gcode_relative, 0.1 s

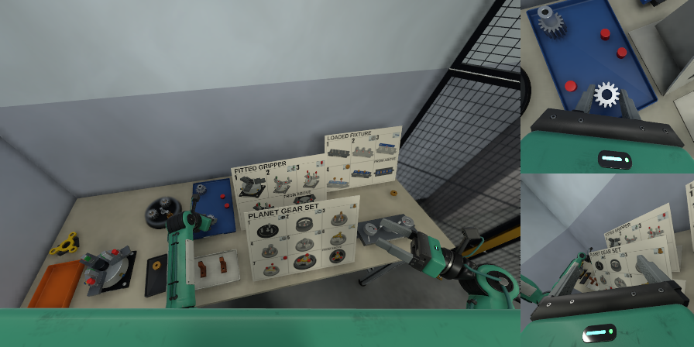R 364 -342 329, 61 79 -10, 69 -58 -43, 110. L 556 229 55, 54 -21 -82, -37 -93 0, 46. Base. Camera 131 -2 833, 67 0 -75, 0 -100 0

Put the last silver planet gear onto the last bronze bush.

T2 G91 G1 X-0.2 Y22.2 Z6.9 A0.0 B0.1 C4.2 S36.4
